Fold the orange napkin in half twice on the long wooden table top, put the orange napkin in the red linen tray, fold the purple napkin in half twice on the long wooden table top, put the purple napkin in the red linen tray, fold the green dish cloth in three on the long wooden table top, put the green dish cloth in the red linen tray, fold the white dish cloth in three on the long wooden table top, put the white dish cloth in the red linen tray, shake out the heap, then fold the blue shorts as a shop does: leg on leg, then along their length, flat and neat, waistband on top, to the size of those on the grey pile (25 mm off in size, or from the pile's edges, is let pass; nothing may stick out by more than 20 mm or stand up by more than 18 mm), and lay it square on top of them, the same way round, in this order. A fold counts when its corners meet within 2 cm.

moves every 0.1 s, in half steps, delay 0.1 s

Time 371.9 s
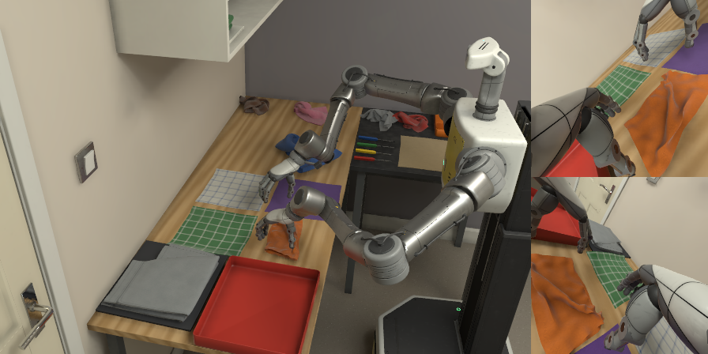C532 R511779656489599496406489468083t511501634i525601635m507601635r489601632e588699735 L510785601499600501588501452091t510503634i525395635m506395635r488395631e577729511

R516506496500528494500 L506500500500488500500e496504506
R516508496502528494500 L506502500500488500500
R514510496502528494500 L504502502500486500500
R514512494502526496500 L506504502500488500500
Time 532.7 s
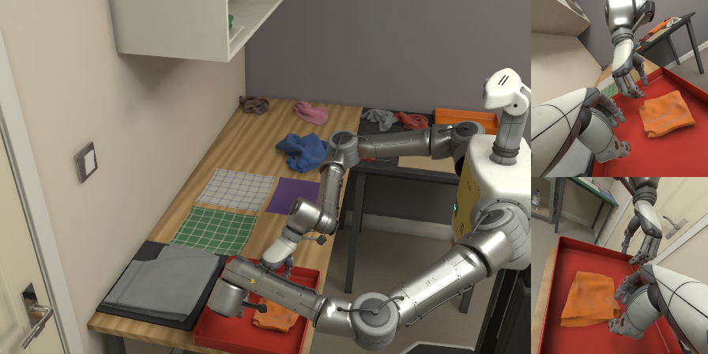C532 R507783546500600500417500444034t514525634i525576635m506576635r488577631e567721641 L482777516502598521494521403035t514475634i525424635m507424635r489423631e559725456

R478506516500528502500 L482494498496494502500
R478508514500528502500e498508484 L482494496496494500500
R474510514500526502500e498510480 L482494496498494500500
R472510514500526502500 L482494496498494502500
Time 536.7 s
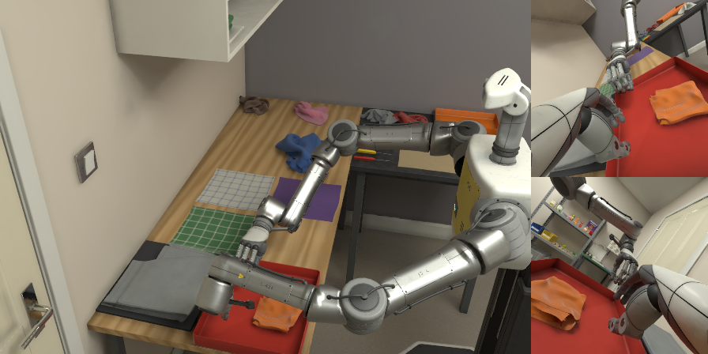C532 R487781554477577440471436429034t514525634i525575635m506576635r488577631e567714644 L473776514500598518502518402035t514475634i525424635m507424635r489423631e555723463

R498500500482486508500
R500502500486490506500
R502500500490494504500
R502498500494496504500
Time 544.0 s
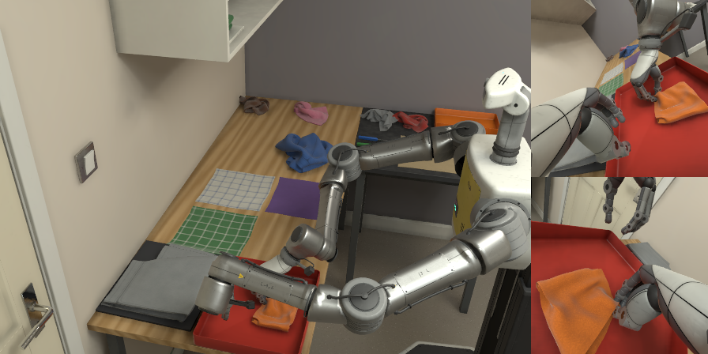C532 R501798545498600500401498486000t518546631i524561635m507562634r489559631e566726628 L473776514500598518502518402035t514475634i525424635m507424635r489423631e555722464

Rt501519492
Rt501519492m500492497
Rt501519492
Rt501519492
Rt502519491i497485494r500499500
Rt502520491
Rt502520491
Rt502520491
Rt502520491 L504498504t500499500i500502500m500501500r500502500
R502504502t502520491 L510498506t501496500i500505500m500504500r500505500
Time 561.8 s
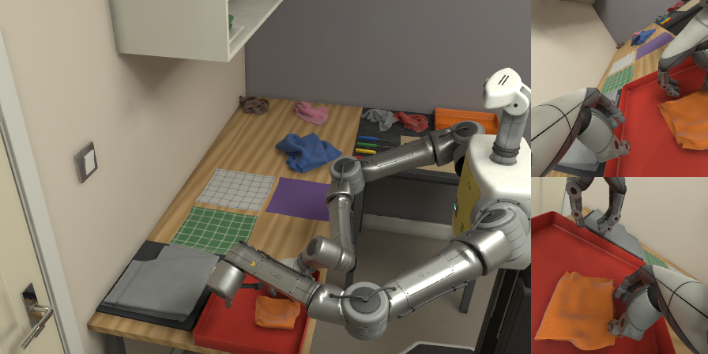C532 R513793545499600501415498553041t514522635i525579635m507580636r489581631e566730614 L472778527497599514519514403032t515473634i525425636m506425636r489425631e556724462

R502500500
R502504500
R502508502e498496494
R502510502e500500494
R502510500
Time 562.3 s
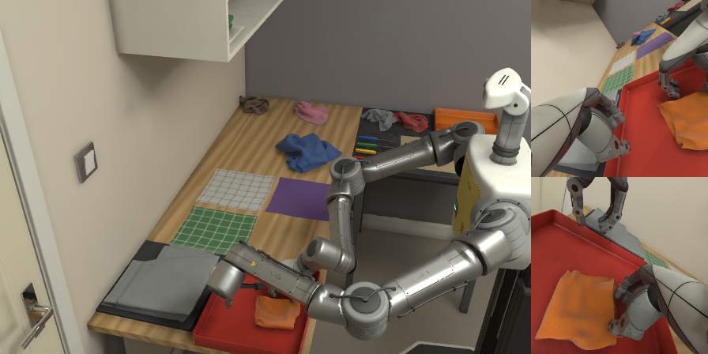C532 R513794545498600501415498553041t514522635i525579635m507580636r489581631e566730614 L472778527497599514519514403032t515473634i525425636m506425636r489425631e556724462

R504512500
R502508502
R502506502
hold
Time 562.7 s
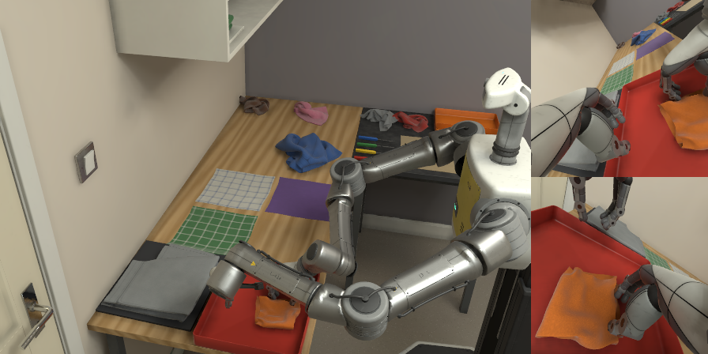C532 R513797544499600501415498553041t514522635i525579635m507580636r489581631e567732613 L472778527497599514519514403032t515473634i525425636m506425636r489425631e556724462

hold
hold
R498500502500498500500t500499499i500501500
R496498502500496500500t499495499i500504500m500504500r500504500
R494498504500496500500t499490499i500508500m500507500r500507500
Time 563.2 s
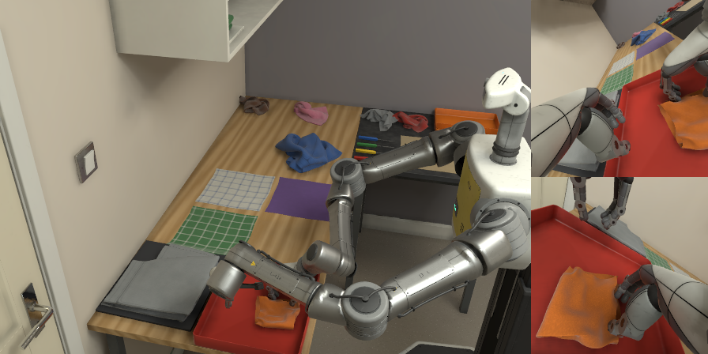C532 R513797544499600501415499552043t514521634i525580635m507580636r489581631e567732613 L472778527497599514519514403032t515473634i525425636m506425636r489425631e556724462

R494498502500494502500t498487499i500510500m500510500r500510500
R494498502500494502500t498485500i500511500m500511500r500511500
R496498502500494500500t498485500i500513500m500511500r500511500
R496498502500494500500t499492500i500510500m500509500r500509500
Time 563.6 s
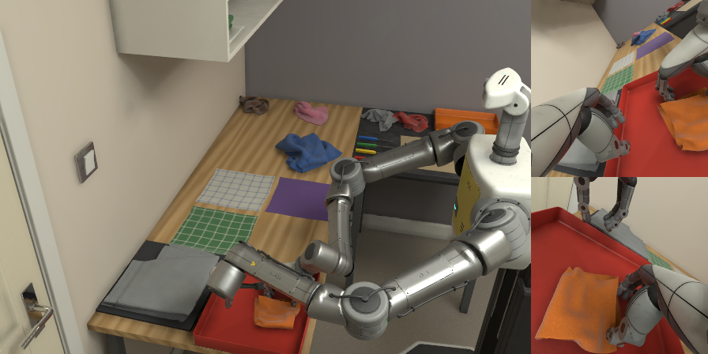C532 R511797545499600501413498549070t511506633i525592635m507592636r488593631e567731614 L472778527497599514519514403032t515473634i525425636m506425636r489425631e556724462

R496498502t500498500
R494498502498496500500
R494498502498494500500
R496498502500494500500
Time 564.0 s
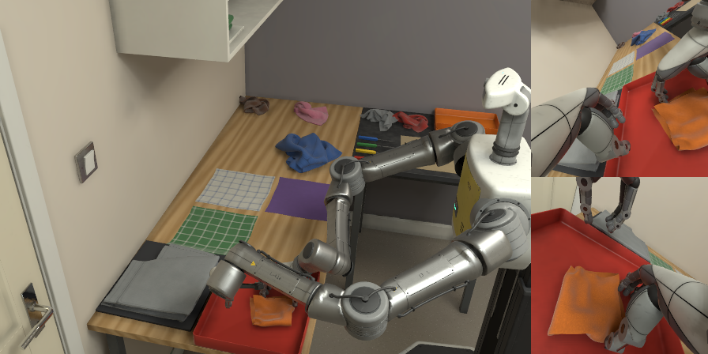C532 R509797545499600501411499546082t511501633i525600635m507599636r488600631e567731615 L472778527497599514519514403032t515473634i525425636m506425636r489425631e556724462

R496496502500494500500
R494496502500494500500
R494498502500494502500
hold
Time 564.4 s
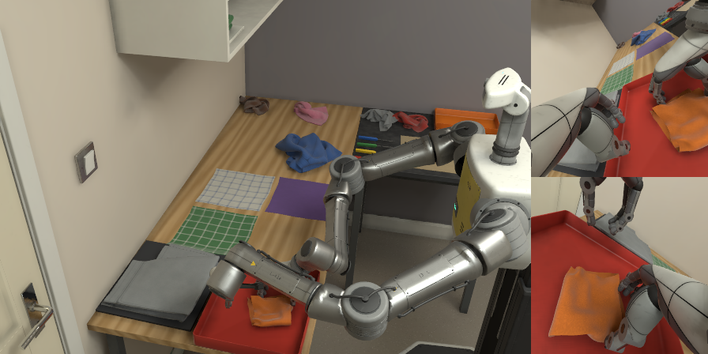C532 R508797545499600501409499542082t511502633i525600635m507599636r488600631e566730615 L472778527497599514519514403032t515473634i525425636m506425636r489425631e556724462

hold
hold
R502486502
R502472504
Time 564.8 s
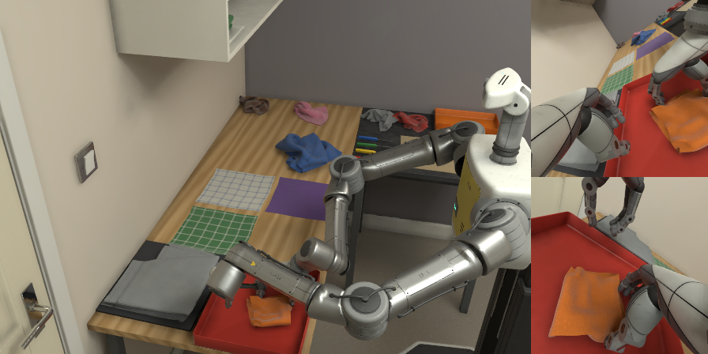C532 R507796545498600501409498541082t511502633i525600635m507599636r488600631e566730616 L472778527497599514519514403032t515473634i525425636m506425636r489425631e556724462

R502464504500496500500e492476508
R500464504500490500500
R494464510500482500500
R486466518500476500500
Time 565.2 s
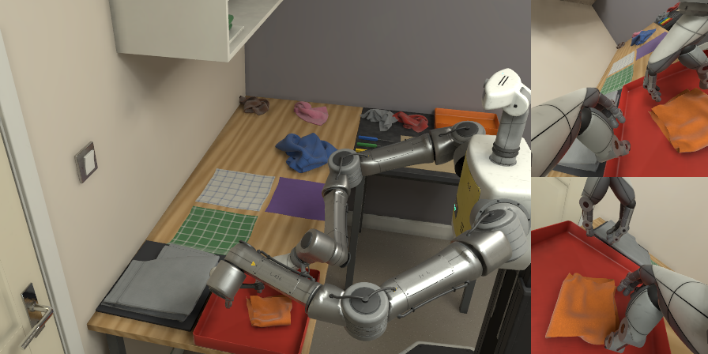C532 R507789546498600501406498534082t511502633i525600635m507599636r488600631e565725620 L472778527497599514519514403032t515473634i525425636m506425636r489425631e556724461

R480470524500472502500
R474474528500472502500
R474480530500472502500
R476484530500474502500
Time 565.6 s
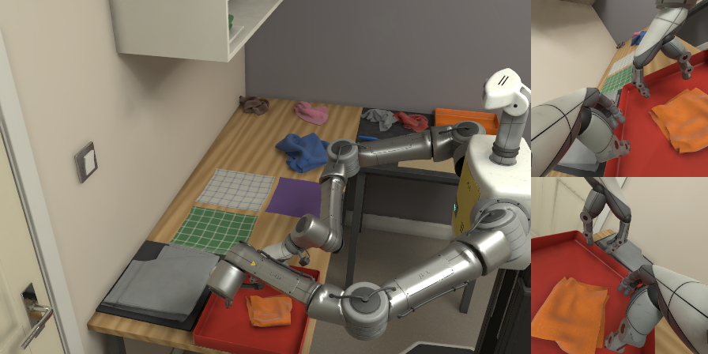C532 R501784551497600501401497514082t511502633i525600635m507599636r488600631e564720629 L472778527497599514519514403032t515473634i525425636m506425636r489425631e556724461

R478486526498474502500e502482536
R480488522498472502500
R480490522498472502500
R480492524498474504500
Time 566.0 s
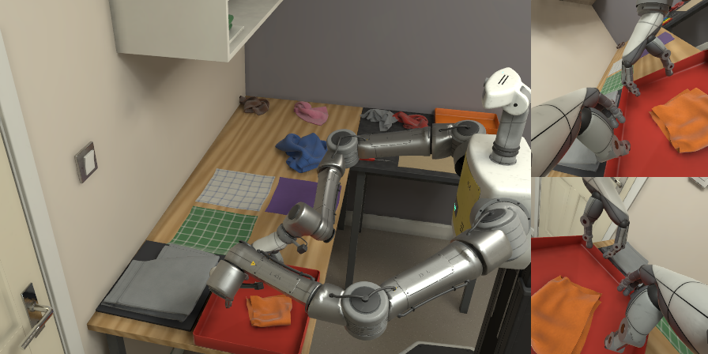C532 R496782556495600500400495494082t511502633i525600635m507599636r488600631e565716637 L472778527497599514519514403032t515473634i525425636m506425636r489425631e556724461

R480492522498474504500
R480492522498472502500
R480492522498472502500
R480494522498474504500
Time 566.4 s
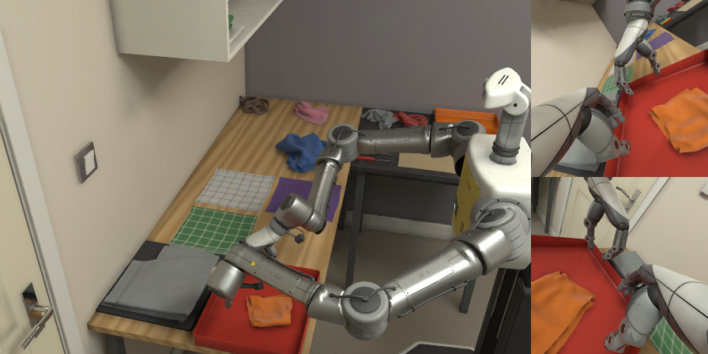C532 R491781560494600498404493474082t511502633i525600635m507599636r488600631e566715643 L472778527497599514519514403032t515473634i525425636m506425636r489425631e556724461

R482496520498476504500
R486496518498478502500
R488496514500482502500
R492496510500488502500
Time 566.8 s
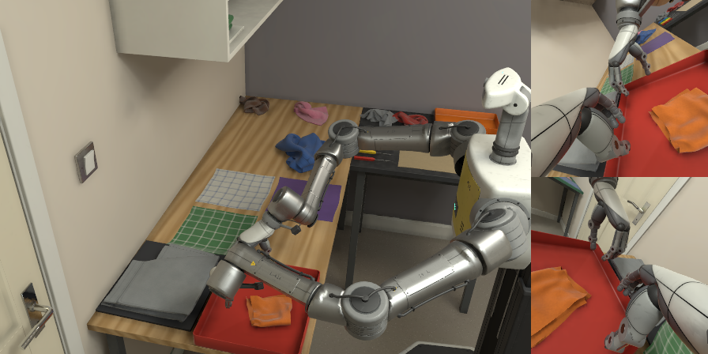C532 R487780564492600497409492458082t511502633i525600635m507599636r488600631e567713646 L472778527497599514519514403032t515473634i525425636m506425636r489425631e556724461

R498498506e500492500
hold
hold
hold
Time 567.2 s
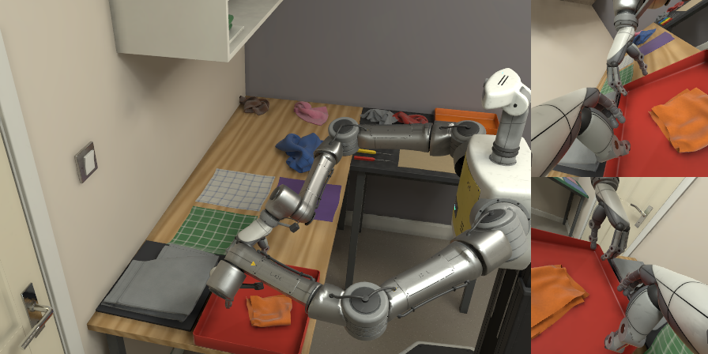C532 R487780564492600496410491456082t511502633i525600635m507599636r488600631e567712647 L472778527497599514519514403032t515473634i525425636m506425636r489425631e556724461

R506498492500502500500t501505501i500496500m500497500r500497500
R512498482500506498500t501509501i500493500m500493500r500493500
R518500472500510498500t502511500i500490500m500490500r500490500
R524502466500514498500t502510500i500490500m500489500r500490500
R528504460502516498500t501509500i500489500m500489500r500490500
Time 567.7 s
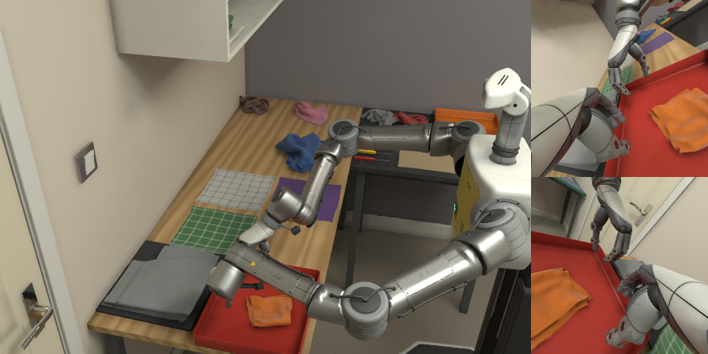C532 R489781560493600497408492461064t512511634i525591635m507591636r488592631e566713643 L472778527497599514519514403032t515473634i525425636m506425636r489425631e556724461

R530504456502518496500t501509500i500494500m500495500r500495500
R530506458502518496500t500502500i500495500m500495500r500495500
R530508458502518498500t500502500i500496500m500496500r500496500
R530512458502518498500t500501500i500498500m500498500r500496500e494510452
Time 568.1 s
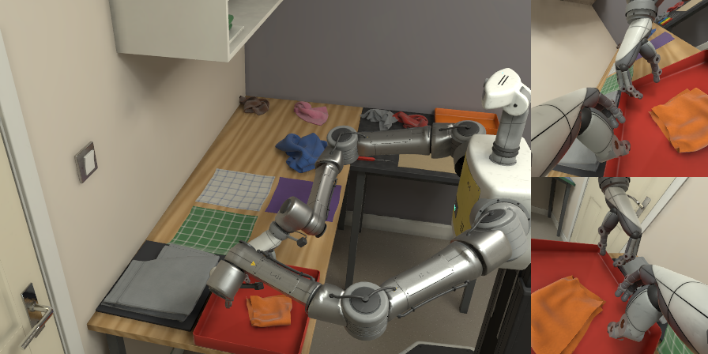C532 R495782551495600499404495473047t513519634i525582635m507582636r489583632e565716635 L472778527497599514519514403032t515473634i525425636m506425636r489425631e556724461

R532512458500516496500t501512498i499494499m500497499
R534516458500514498500t500502500i500499500m500499500
R536522458500512498500t500505499i500496499m500498499
R532526464500510498500t499496500i500502500m500501500
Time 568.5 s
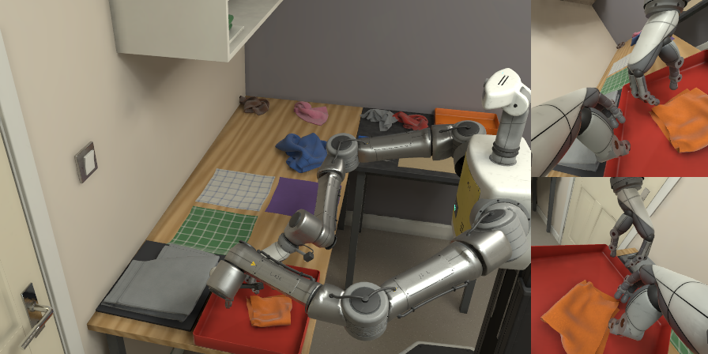C532 R501786541497600499401497485038t514525634i525578635m507579635r489581632e564720626 L472778527497599514519514403032t515473634i525425636m506425636r489425631e556724461

R526530472500510498500t500497500
R516534486
R508534496502504500500
R504530502500502500500
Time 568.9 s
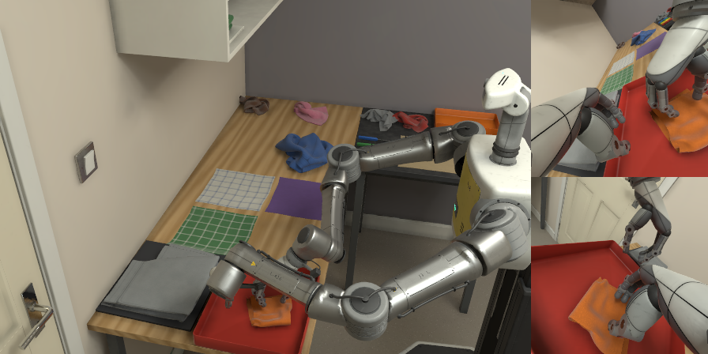C532 R506793536498600500400498491042t514522634i525579635m507580635r489580632e565725621 L472778527497599514519514403032t515473634i525425636m506425636r489425631e556724461

R502522502
R502512502
hold
hold
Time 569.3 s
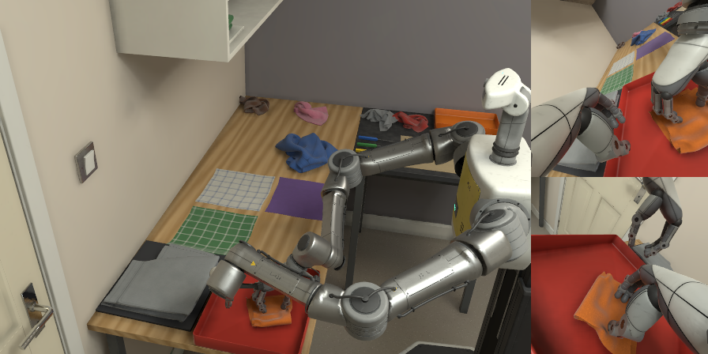C532 R505797536498600500400498491042t514522634i524580635m507580635r489580632e566728620 L472778527497599514519514403032t515473634i525425636m506425636r489425631e556724461

hold
R502498508500502500500e498494498
R500498514500504500500t500500501
R498498522500506500500
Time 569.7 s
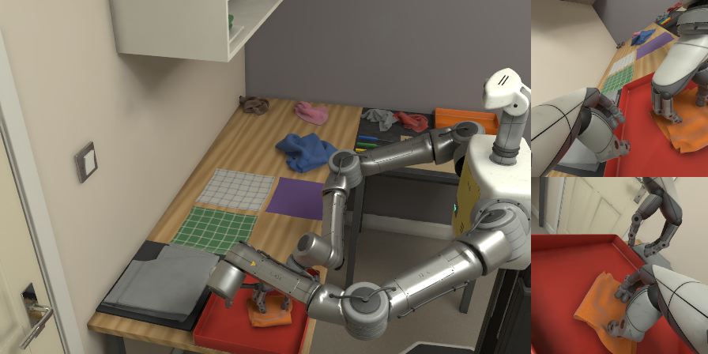C532 R505797537499600500400499492042t514522634i524580635m507580635r489580632e565726621 L472778527497599514519514403032t515473634i525425636m506425636r489425631e556724461

R496500528500510500500
R492500532500512500500
R492500534500512500500
R490500534500512500500
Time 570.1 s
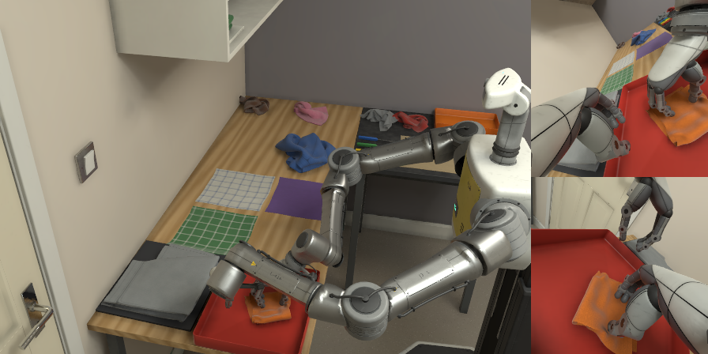C532 R504797543499600500400499499042t514522634i524580635m507580635r489580632e566727624 L472778527497599514519514403032t515473634i525425636m506425636r489425631e556724461

R490500534500514502500
R488500534500514502500
R488500532500514500500
R486500530500512500500e500498504
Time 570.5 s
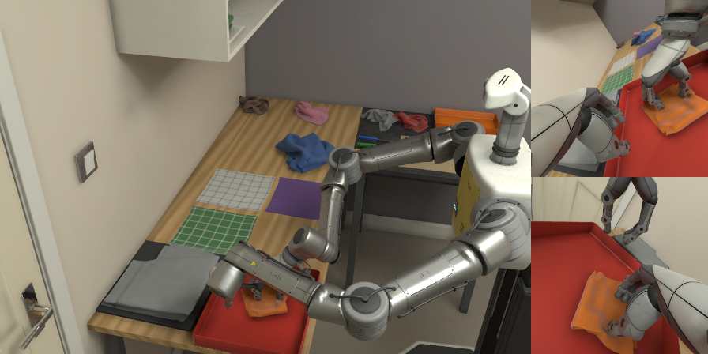C532 R501797549498600500400498509042t514522635i524580635m507580635r489580632e566728627 L472778527497599514519514403032t515473634i525425636m506425636r489425631e556724461

R486500530500512500500e498496502
R484500530502510502500
R482500530502508502500t500501499
R480500530500506500500
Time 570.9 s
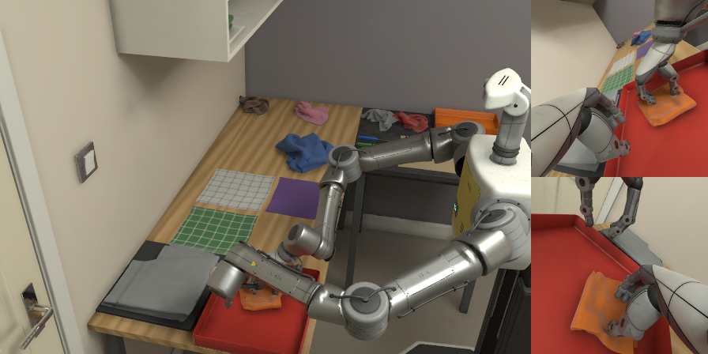C532 R498797555498600500402498517042t514521635i524580635m507580635r489580632e566727628 L472778527497599514519514403032t515473634i525425636m506425636r489425631e556724461

R480500528500506500500
R480498526500506502500
R480498524500506502500
R478498524500506500500
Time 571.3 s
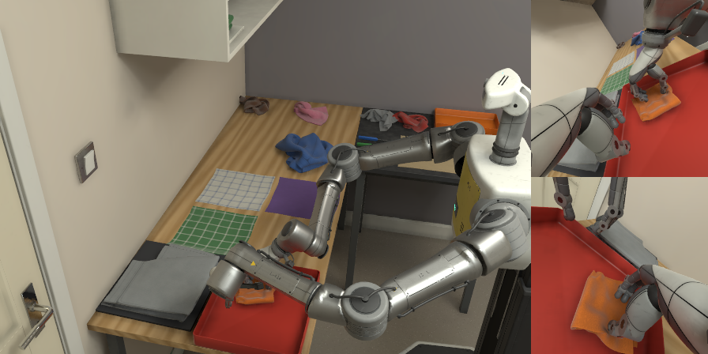C532 R493797561499600500402499522042t514522634i524580635m507580635r489580632e566727630 L472778527497599514519514403032t515473634i525425636m506425636r489425631e556724461

R480498522500506500500
R484498516
R490498512500502502500
R496498506t500500501
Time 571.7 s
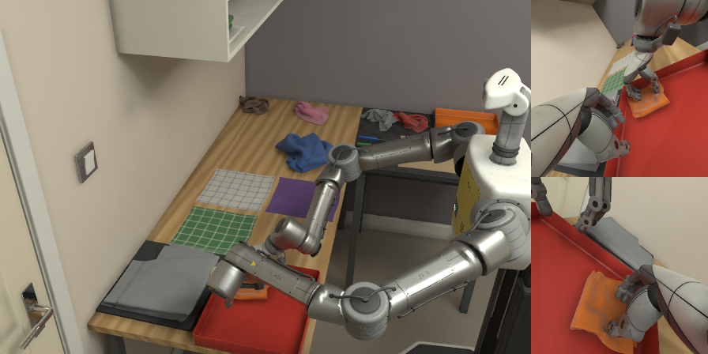C532 R489797565499600500403499525042t514522634i524580635m507580635r489580632e566727630 L472778527497599514519514403032t515473634i525425636m506425636r489425631e556724461

hold
hold
hold
R502500502500504500500
R502500504500506500500
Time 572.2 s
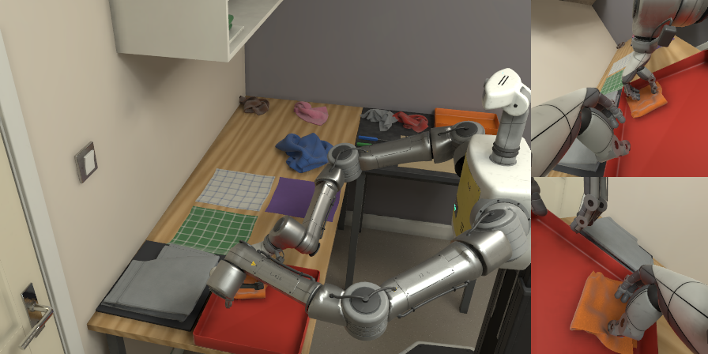C532 R488797565499600500403499526042t514522635i524580635m507580635r489580632e566727629 L472778527497599514519514403032t515473634i525425636m506425636r489425631e556724461

R502500506500508500500
R504500506500512502500
R504500506500514502500e498500484
R502500506500514500500
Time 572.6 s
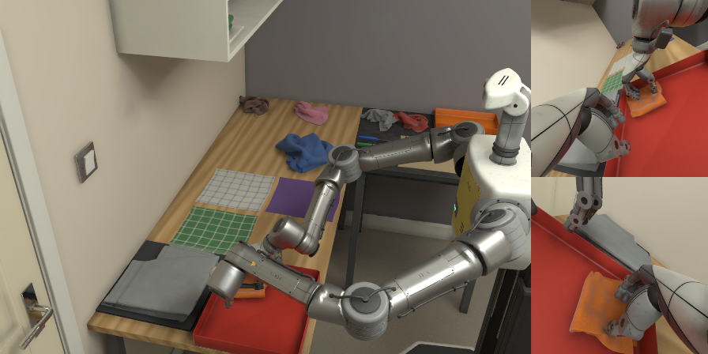C532 R488797566498600500406498533042t514522635i524580635m507580635r489580632e566727628 L472778527497599514519514403032t515473634i525425636m506425636r489425631e556724461

R500500506500516500500t500500499
R500500508500516500500
R500500508500514500500
R500500506500512502500
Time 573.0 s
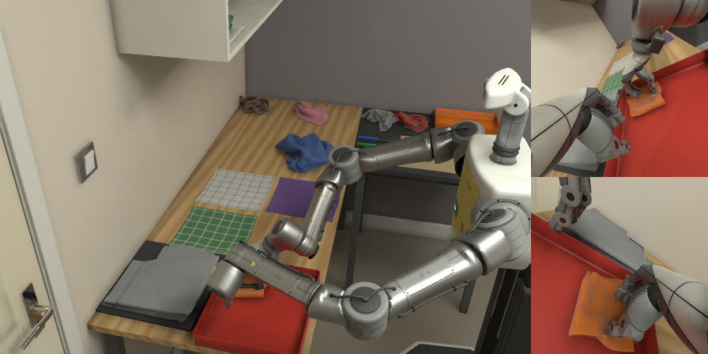C532 R488797567499600500410499543042t514521634i524580635m507580635r489580632e566728626 L472778527497599514519514403032t515473634i525425636m506425636r489425631e556724461

R500500504
R498498504t500503500i500499500m500499500r500497500
Rt500508499i500497500m500498500r500495500
Rt501513498i500494499m500497499
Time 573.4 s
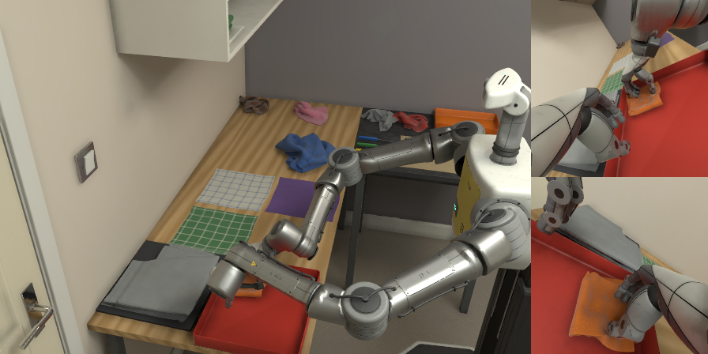C532 R487797568498600500412498547041t514522634i524579635m507579635r489579632e566728625 L472778527497599514519514403032t515473634i525425636m506425636r489425631e556724461

Rt501511498m500497499r500497500
Rt500504500i500497500m500497500r500497500
R502498502500500500500t499499501r500497500
Rt499497501i500501501r500497500
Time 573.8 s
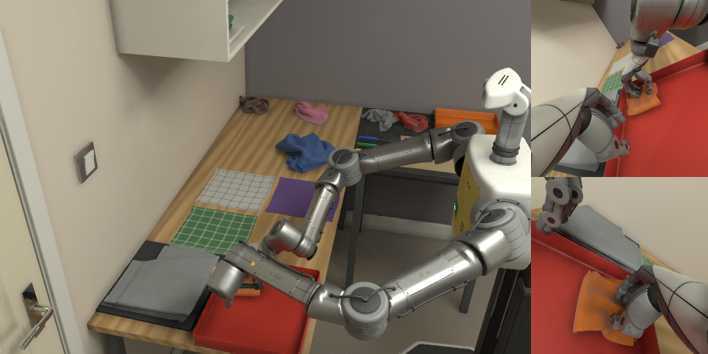C532 R487797568498600500412498547027t516532633i524574635m507576635r489574632e566728625 L472778527497599514519514403032t515473634i525425636m506425636r489425631e556724461

R502492502i500500501m500499501r500497500 L502496504
R504480502m500499500r500497500 L500498506
R504466502500498500500t499498501 L500498510498500500500
R502456502500496500500t499495501i500502500m500502500r500506500 L500496516498498500500
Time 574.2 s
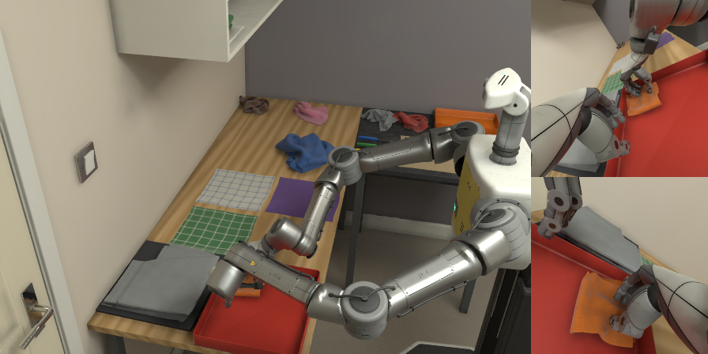C532 R487794568498600501411498546028t515530633i524574636m507575635r489570631e566726626 L472778528497599513520514403032t515473634i525425636m506425636r489425631e556724462

R502450506500490500500t499492501i500506500m500505501r500510500 L498496520498498500500
R502448512502482502500m500505500e496466530 L496496520498498500500
R502452518502474502500e498462542 L496496520498498500500
R502458524500472502500 L498496520498498500500
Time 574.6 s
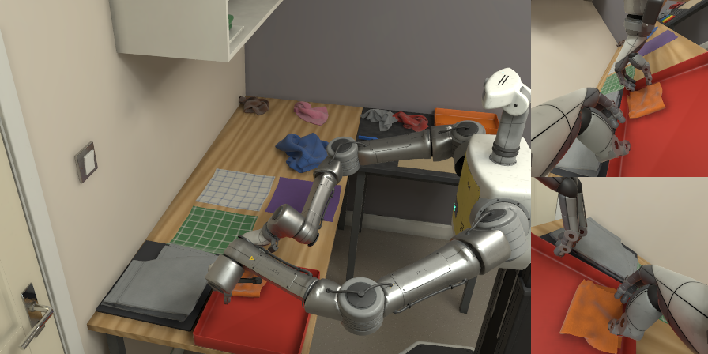C532 R487784570497600501406497535041t514522634i524580636m507580635r489580632e565719633 L470778532498599512521512403032t515473634i525425636m506425636r489425631e554724466

R502468528500474500500 L498498522498498500500
R500478528500474500500 L498498522496498500500
R498484528500472500500 L496498520496498500500
R498488528498472498500 L496496520498498500500
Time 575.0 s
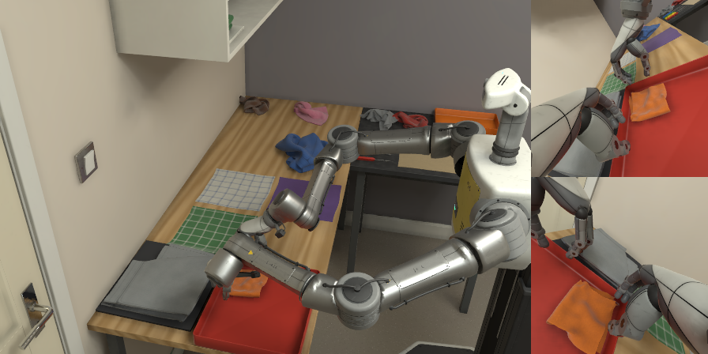C532 R487779575496600501401496515042t514522634i524580636m507580635r489580632e566715643 L469778536498599510522510403032t515473634i525425636m506425636r489425631e553723469

R498490528498474498500 L498496522498496500500
R496490530500474498500 L498498520
R496490532500474498500 L496498520498498500500
R494490534500474500500 L496498520498498500500
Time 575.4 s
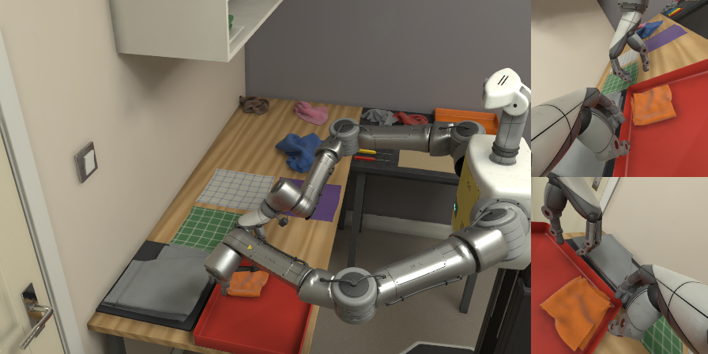C532 R485777581498600501400498496042t514522634i524580636m507580635r489580632e569713651 L468778540498600509524509403032t515473634i525425636m506425636r489425631e551723473

R494492536498472500500 L498496522498498500500
R492492538498472498500e508482526 L498496520498498500500
R490492538500474498500 L498498520496498500500
R490494538500474498500 L498498520
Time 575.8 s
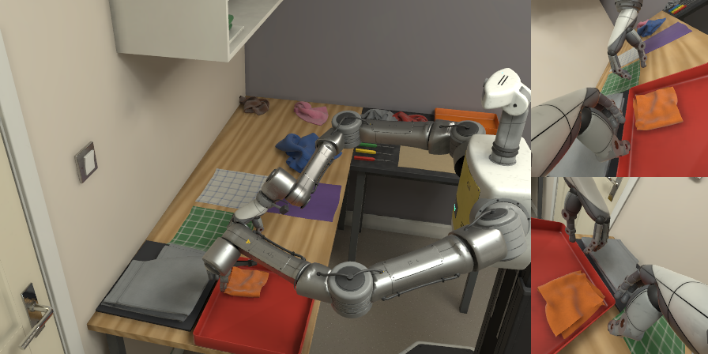C532 R483776589499600500403499476042t514522634i524580636m507580635r489580632e571709658 L467778544499600507526507404032t515473634i525425636m506425636r489425631e550722477

R492496538500474498500 L496496520498496500500
R492494538500478500500 L498496518
R494496530498482500500 L500498516498498502500
R494496524500486500500 L500498510
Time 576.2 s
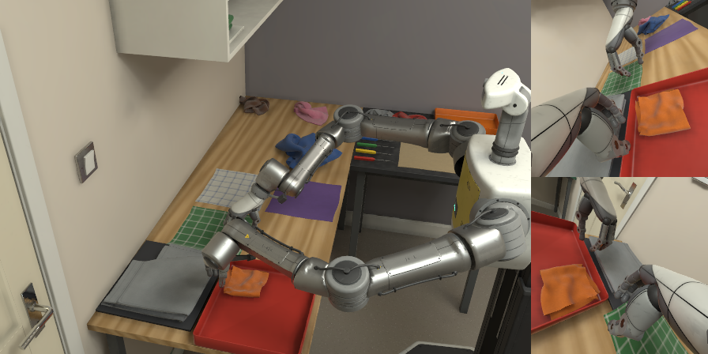C532 R481776596499600500409499459042t514522634i524580636m507580635r489580632e573707662 L466778548499600505528506404032t515473634i525425636m506425636r489425631e549722481

R498496514500492500500
hold
hold
hold
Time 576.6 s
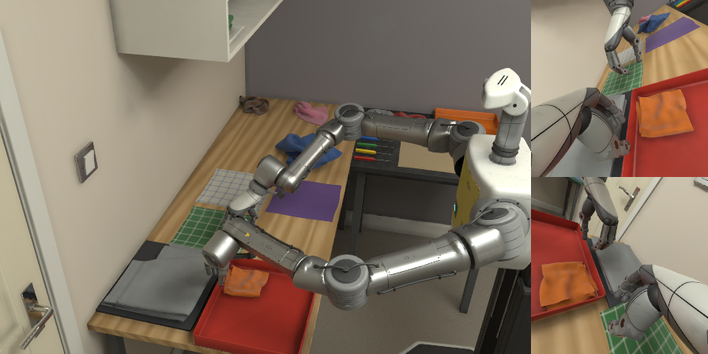C532 R481775598499600500410499456042t514522634i524580636m507580635r489580632e573706663 L465778548498600505528505404032t515473634i525425636m506425636r489425631e549722481

hold
R502500500
R502502498
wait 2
Rt500501500i500499500r500499500
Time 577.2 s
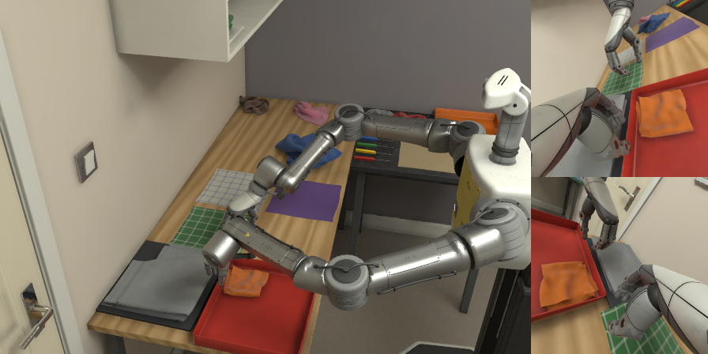C532 R481776598500600500410499456042t514522634i524580636m507580635r489580632e573706662 L465778548498600505528505404032t515473634i525425636m506425636r489425631e549722481

R506498492500504500500t500503500
R508498484500508500500t500501500i500498500m500498500 L502496498
R510498472500514500500 L502496496
R512500464500520502500e486508474 L502496494
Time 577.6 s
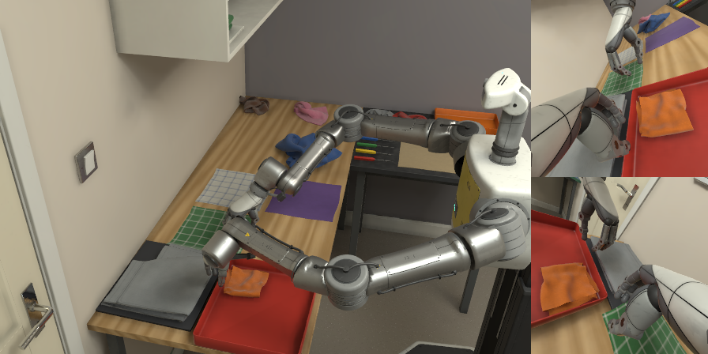C532 R481776595500600500408500462039t514523634i524578636m507578635r489579632e573707661 L465778548498600505528505404032t515473634i525425636m506425636r489425631e549722481

R514504460500524502500 L502496492
R514504456500524502500 L502496492e496492510
R514508456500526500500 L504496492
R514510456500526500500 L502496492
